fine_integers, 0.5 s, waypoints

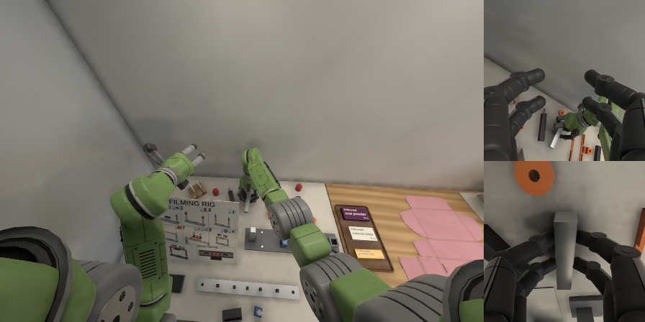R 520 0 822, -21 2 -98, -8 -100 0, 16, tips 18 -14 146, 18 17 146, -18 16 146, -18 -16 146. L 456 198 1196, 87 0 -50, 30 -81 51, 44, tips 19 30 146, 18 -30 147, -18 -31 146, -18 31 146. Base. Camera 110 6 1610, 63 4 -77, 7 -100 0
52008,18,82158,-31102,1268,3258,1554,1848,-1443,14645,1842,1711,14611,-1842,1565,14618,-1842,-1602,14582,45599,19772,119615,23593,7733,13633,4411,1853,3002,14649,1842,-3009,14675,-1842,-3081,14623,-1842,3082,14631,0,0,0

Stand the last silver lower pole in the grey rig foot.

52003,8,85024,-31098,1264,3229,81,1846,673,13526,1842,-1537,12961,-1842,-1487,12964,-1842,1392,13033,45557,19766,119630,23599,7730,13638,4417,1853,3011,14648,1842,-3022,14671,-1842,-3091,14618,-1842,3088,14624,-8,-1,0
